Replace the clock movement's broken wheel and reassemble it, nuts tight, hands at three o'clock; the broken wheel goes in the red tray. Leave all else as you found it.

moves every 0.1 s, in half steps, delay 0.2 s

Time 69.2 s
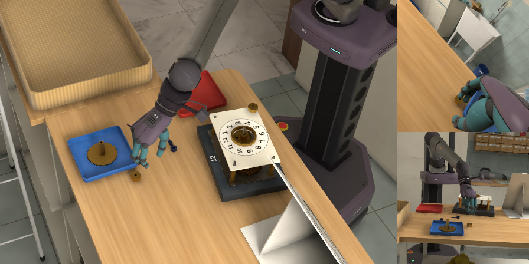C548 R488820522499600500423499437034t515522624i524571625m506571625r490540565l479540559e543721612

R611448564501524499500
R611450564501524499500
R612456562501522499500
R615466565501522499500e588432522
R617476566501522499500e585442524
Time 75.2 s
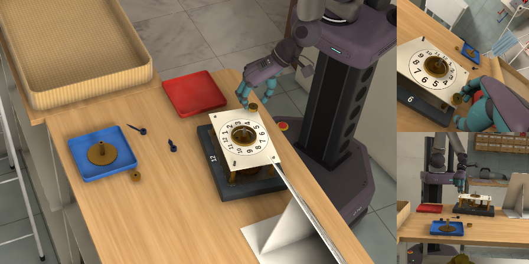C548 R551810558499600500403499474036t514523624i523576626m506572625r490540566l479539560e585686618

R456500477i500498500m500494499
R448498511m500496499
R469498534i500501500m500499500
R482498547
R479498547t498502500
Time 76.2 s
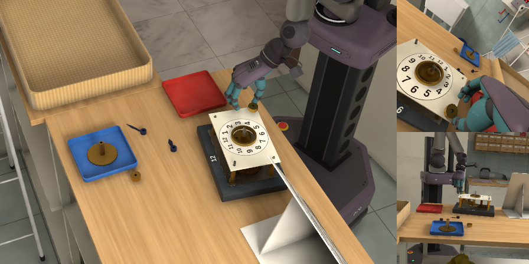C548 R543810560500600500404500473034t513523624i524571626m506571625r490540566l479539560e583687620

R506498506t501502500
R531500519t502501500
R557500528t502500500
R554498505t501498500
R534498468t501497500
R522500440
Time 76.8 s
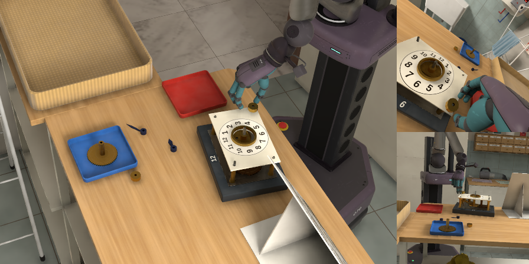C548 R550810563499600500404499474033t514524624i524573626m506571625r490540566l479539560e586685621

R522500435i500494499
R490500453i500494499
R454500478i500498500
R449498512i500501500m500496499
R469498534i500501500m500499499
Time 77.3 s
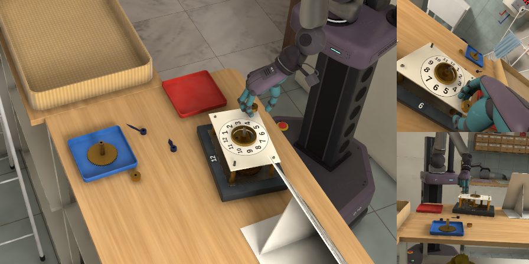C548 R550810552500600500404500474034t515522624i524570625m506572626r490540566l479539560e582688615

R484498545
R485498550m500501500e505490527
R508498552t495503500
R540498545t495506499
R548500508t498504500
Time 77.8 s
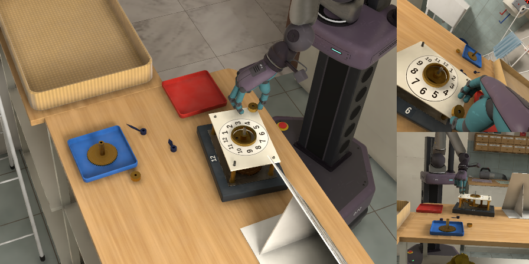C548 R545810559500600500404500473038t517518625i524571625m506571625r490540566l479539560e583687620

R535498470t500501500
R523500442
R522500435t501499500
R489500453i500494499
R454500478i500498500m501494499
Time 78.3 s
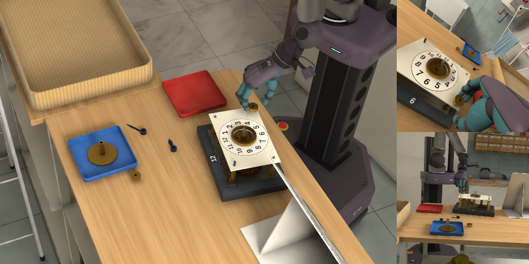C548 R552810557499600500403499474036t514523624i524574626m506575626r490540566l479539560e584687617

R451498511
R469498534i500501500m500499500
R484498545
R485498550m500501500
R509498551t495504499
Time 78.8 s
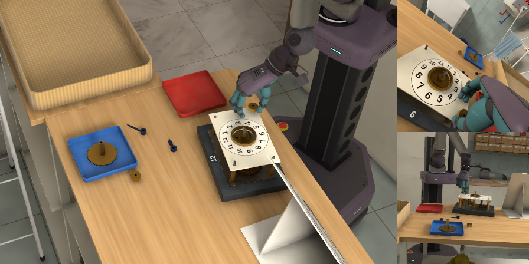C548 R546810555500600500404500473036t519520625i524571625m506571625r490540566l479539560e582688618

R540498545t495506499
R548498511
R534498471t500501500
R523500442t501500500e477516469
R522500432i501495500
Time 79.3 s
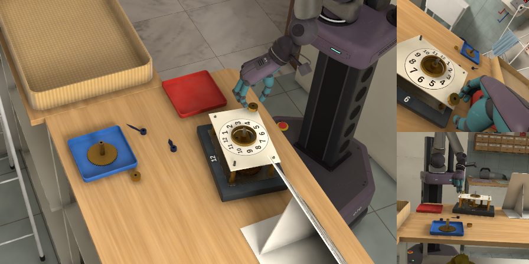C548 R550810562499600500403499474035t514523624i523574625m507572625r490540566l479539560e586686620

R491500452i500494500m500499500
R456500477i500498500m500494499
R449498512
R468498536i500501500m500499500
R482498547
